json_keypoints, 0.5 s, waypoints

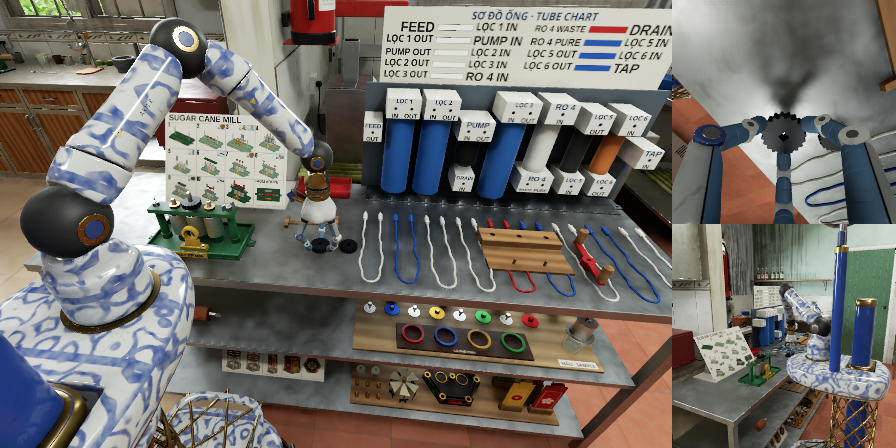R 388 -327 60, 0 0 -100, 51 -86 0, 44, tips 0 -30 146, 25 15 146, -26 15 146. Base. Camera -315 -447 649, 80 9 -59, 11 -99 0
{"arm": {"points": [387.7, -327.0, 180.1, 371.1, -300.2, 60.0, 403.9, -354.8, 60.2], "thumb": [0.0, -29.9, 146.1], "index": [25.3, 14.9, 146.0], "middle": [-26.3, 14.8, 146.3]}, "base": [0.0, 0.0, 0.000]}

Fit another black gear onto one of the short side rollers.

{"arm": {"points": [393.7, -270.5, 286.3, 375.4, -254.7, 166.2, 412.2, -286.9, 166.3], "thumb": [0.0, -18.3, 142.2], "index": [9.8, 5.9, 139.7], "middle": [-10.2, 5.9, 139.7]}, "base": [0.0, 0.1, 0.000]}
